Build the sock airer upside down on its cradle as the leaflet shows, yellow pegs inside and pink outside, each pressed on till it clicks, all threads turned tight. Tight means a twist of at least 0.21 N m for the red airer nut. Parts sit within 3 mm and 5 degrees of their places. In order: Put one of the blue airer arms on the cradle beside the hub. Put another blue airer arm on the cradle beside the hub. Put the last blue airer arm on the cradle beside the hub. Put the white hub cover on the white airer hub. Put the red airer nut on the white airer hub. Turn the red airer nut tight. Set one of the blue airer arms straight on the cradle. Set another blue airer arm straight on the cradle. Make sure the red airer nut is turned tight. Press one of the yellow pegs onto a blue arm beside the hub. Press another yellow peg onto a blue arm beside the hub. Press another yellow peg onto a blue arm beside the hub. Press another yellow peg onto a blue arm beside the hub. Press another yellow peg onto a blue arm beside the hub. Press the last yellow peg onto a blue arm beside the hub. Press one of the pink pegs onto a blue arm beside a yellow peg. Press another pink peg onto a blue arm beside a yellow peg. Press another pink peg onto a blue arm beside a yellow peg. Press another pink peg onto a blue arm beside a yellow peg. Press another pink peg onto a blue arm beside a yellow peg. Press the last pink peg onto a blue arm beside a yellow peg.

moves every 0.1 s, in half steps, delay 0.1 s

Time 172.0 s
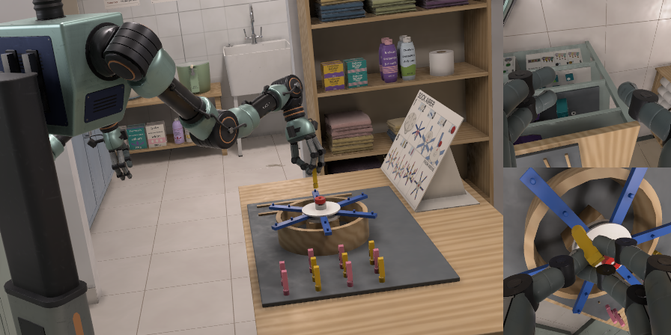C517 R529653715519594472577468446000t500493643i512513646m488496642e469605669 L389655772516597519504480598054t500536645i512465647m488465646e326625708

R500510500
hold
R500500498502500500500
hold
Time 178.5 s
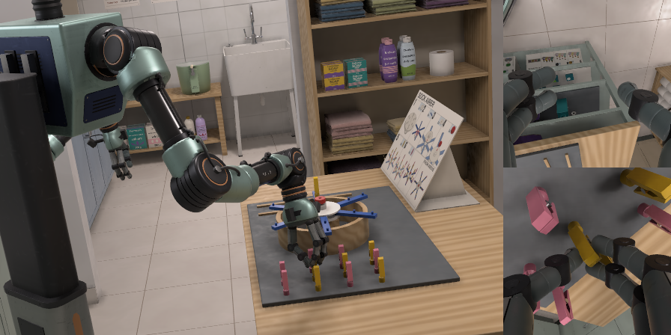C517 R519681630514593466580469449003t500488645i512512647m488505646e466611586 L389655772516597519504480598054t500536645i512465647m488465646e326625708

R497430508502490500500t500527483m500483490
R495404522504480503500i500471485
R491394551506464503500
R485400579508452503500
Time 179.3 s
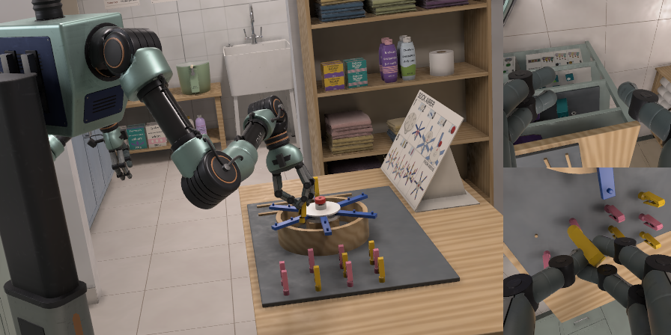C517 R517653652524595481595473485000t500493643i512513647m488497642e470612592 L389655772516597519504480598054t500536645i512465647m488465646e326625708

R479492630503446492500
R478498632501444490500
R479504630499450490500
R479506624499454490500t500524486i500471484
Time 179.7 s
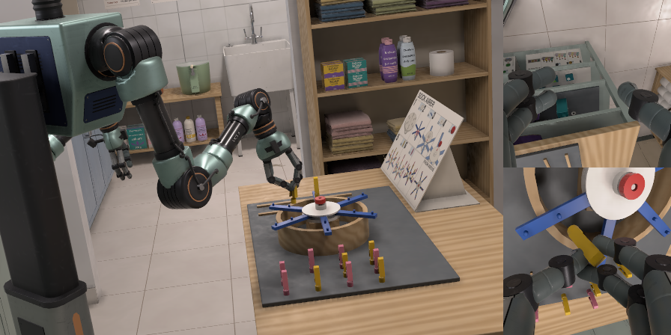C517 R513651684534594495591469526000t500493643i512513647m488497642e452626623 L389655772516597519504480598054t500536645i512465647m488465646e326625708

R485510601501468492500
R488514575501482496500
R494516542
R498516514502498498500
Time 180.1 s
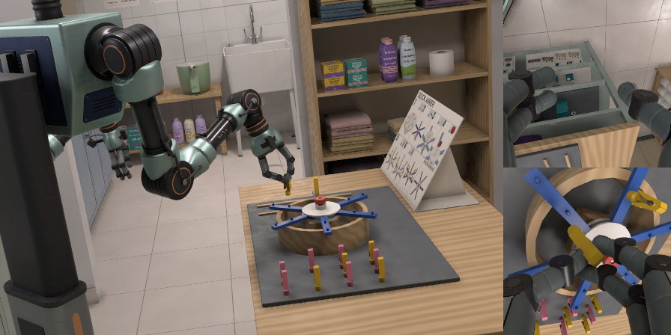C517 R510653704537593501584466543000t500493643i512512647m488497641e440625643 L389655772516597519504480598054t500536645i512465647m488465646e326625708

R500510498
hold
Ri500470483
hold
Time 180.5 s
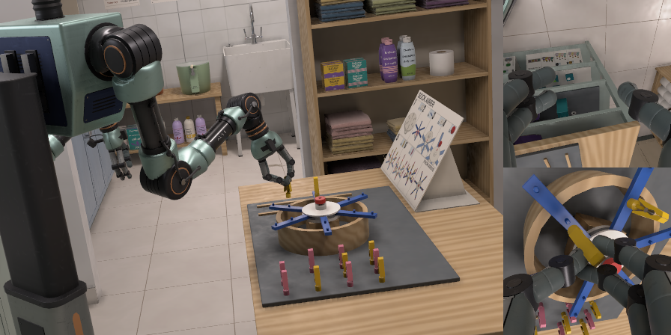C517 R510655704538592503583464543000t500493643i512512647m488497641e439624644 L389655772516597519504480598054t500536645i512465647m488465646e326625708

R498500500
R498510498504502499500
R497520496510504497500
R497524494
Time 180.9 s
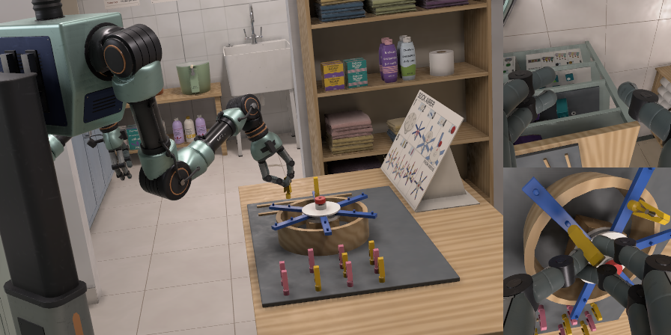C517 R510657705539592504583463541000t500493643i512512647m488497641e439625644 L389655772516597519504480598054t500536645i512465647m488465646e326625708

R499520496504502499500
R500516498
R500516498
R500516498
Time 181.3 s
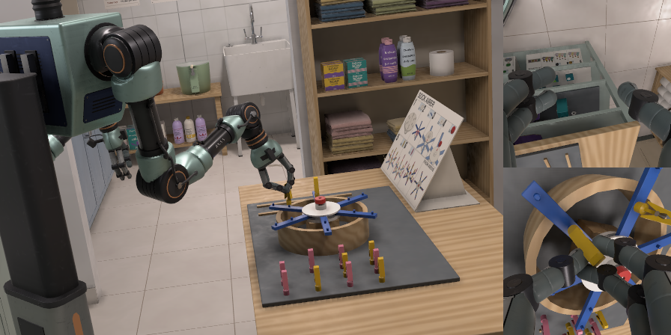C517 R510661704540592506584461539000t500493643i512512647m488497641e437625641 L389655772516597519504480598054t500536645i512465647m488465646e326625708

R499518496500500502500
R499520496i500469482
R499522496497498504500t500522487
R499522496
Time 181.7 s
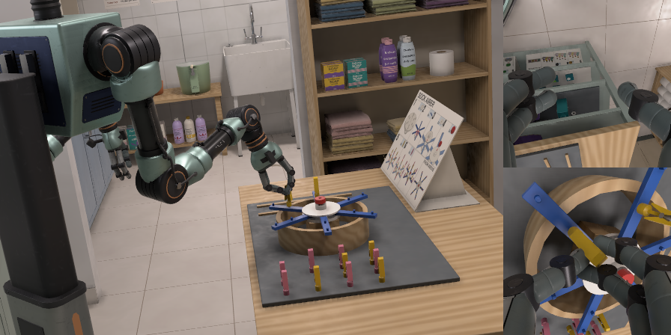C517 R510662704540592506584461539000t500494643i512513647m488497641e438625640 L388655772516597519504480598054t500536645i512465647m488465646e326625708

R501514496498500502500
hold
hold
R501508496500500500500t500518491i500473486m500490494
R500500498t500507497i500489496m500496498
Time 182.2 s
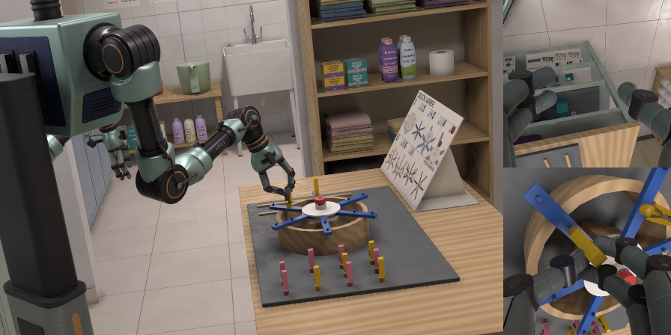C517 R510663704540592506584461539000t500494643i512513647m488497641e438625640 L388655772516597519504480598054t500536645i512465647m488465646e326625708

R500498498t500499500i500501500m500501500
R500498498t500498500i500502500m500502500
R500498498t500498500i500503500m500503500
R500494498t500497500i500503500m500504500
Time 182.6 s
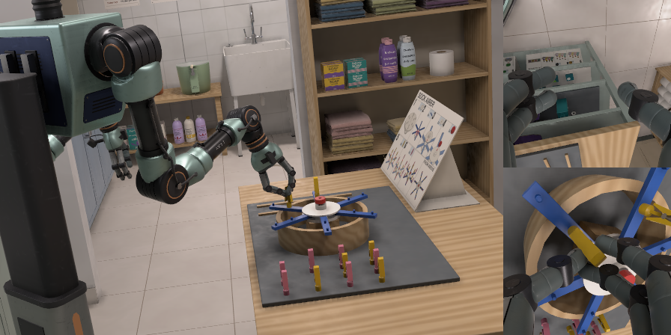C517 R510663704539592506584461539000t500492643i512515647m488499642e437626640 L389655772516597519504480598054t500536645i512465647m488465646e326625708

R501476496t500487501i500511500m500518503
R508460489500496500500t500486502i500512499m500521504
R529466464494480503500i500507499m500519503
R553484436485460508500t500494501i500501500m500511502
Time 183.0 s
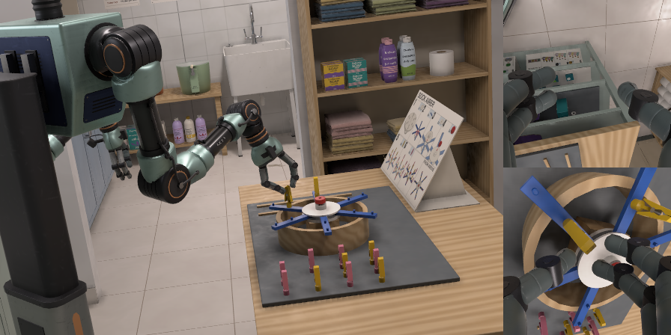C517 R511658703539592507583462541023t500480645i512525647m488515645e438625640 L389655772516597519504480598054t500536645i512465647m488465646e326625708

R570498416476434513500t500497500i500498500m500506501
R576504411472414516500t500498500
R577506409471402518500
R572506413475400519500
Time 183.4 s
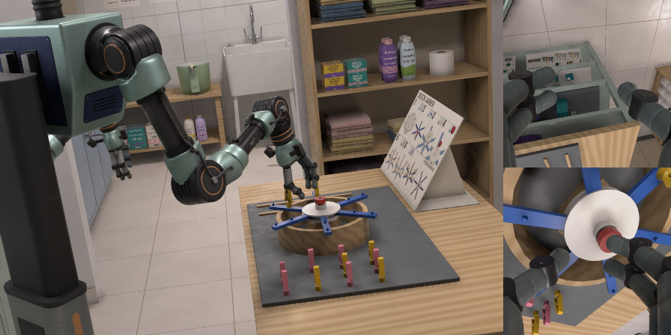C517 R525658687527596507554479582031t500476645i512525647m488523646e460623623 L389655772516597519504480598054t500536645i512465647m488465646e326625708

R568508416481402520500
R570510416485400520500
R567512420489404519500
R562512426496410518500
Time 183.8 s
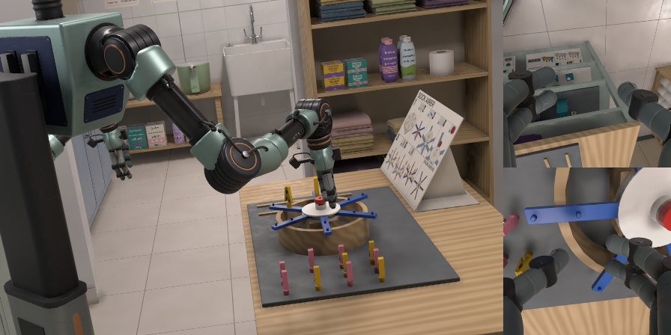C517 R539660669509599506490495599031t500475645i512524647m488523646e481610606 L389655772516597519504480598054t500536645i512465647m488465646e326625708

R558514429500414516500m500501500
R555518433502416514500
R553524436504420513500
R550534440505434511500
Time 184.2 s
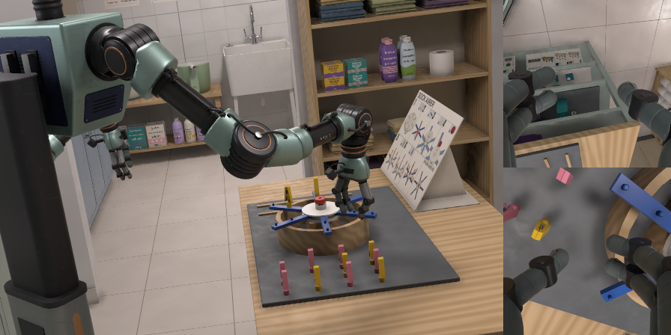C517 R551664655493599507436490576031t500475645i512524647m488524646e491601602 L389655772516597519504480598054t500536645i512465647m488465646e326625708

R544542445505448509500
R525540467501470504500
R508530487
R499516496
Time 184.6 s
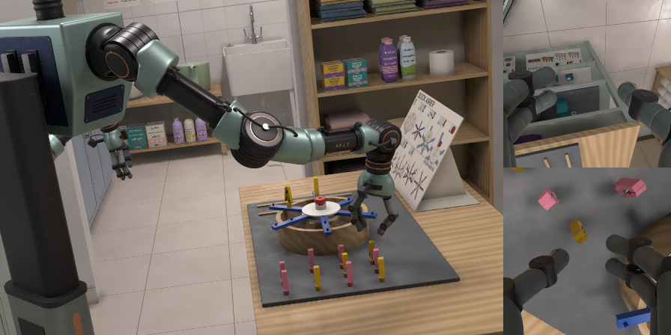C517 R558671646485599507417484554032t500475645i512524647m488524646e495599610 L389655772516597519504480598054t500536645i512465647m488465646e326625708

R496504497500500498500
hold
hold
hold
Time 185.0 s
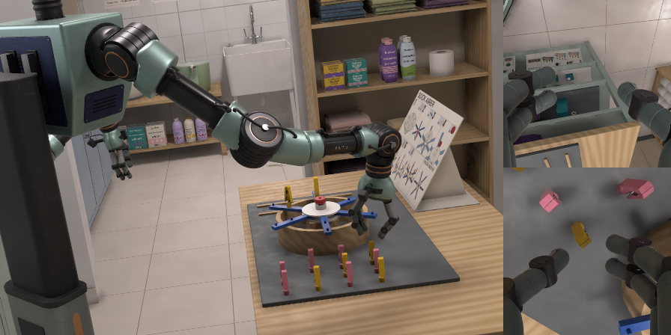C517 R558673646486599507417484553032t500475645i512524647m488524646e495599611 L389655772516597519504480598054t500536645i512465647m488465646e326625708

hold
R496498501
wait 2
R496496499
hold
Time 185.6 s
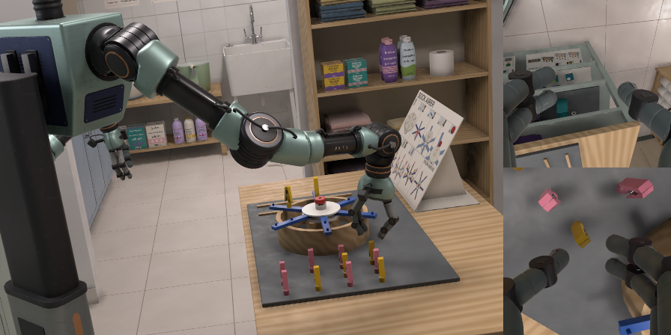C517 R558673646486599507417484553032t500475645i512524647m488524646e495599611 L389655772516597519504480598054t500536645i512465647m488465646e326625708

Rt500501500i500498500m500499500
R498510500t500504500i500495500m500496500
R498526502500498500500
R498536502t500504500i500495500m500496500
R498532502500498498500t500504500i500495500m500496500
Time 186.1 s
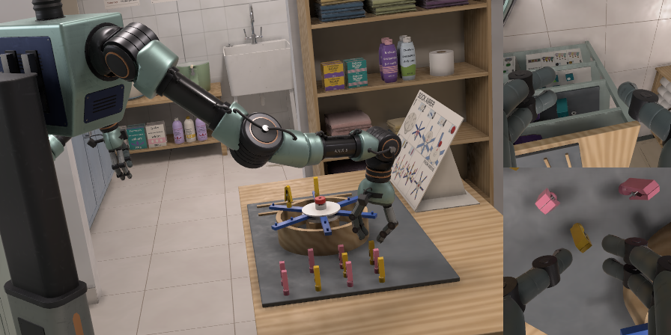C517 R558677646485599506417484553025t500479645i512520647m488521646e495600612 L389655772516597519504480598054t500536645i512465647m488465646e326625708

R496524499t500504500i500495500m500496500
R498512500t500504500i500495500m500496500
R498502498t500504500i500495500m500496500
Rt500504500i500495500m500496500
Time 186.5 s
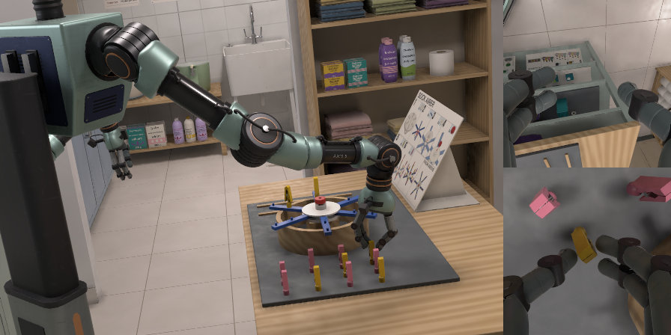C517 R558682646486599506416484552015t500483645i512515647m488517646e495600616 L389655772516597519504480598054t500536645i512465647m488465646e326625708

Rt500504500i500495500m500496500
R498498500t500504500i500495500m500496500
Rt500502500i500498500m500496500
Rt500499500i500500499m500496500
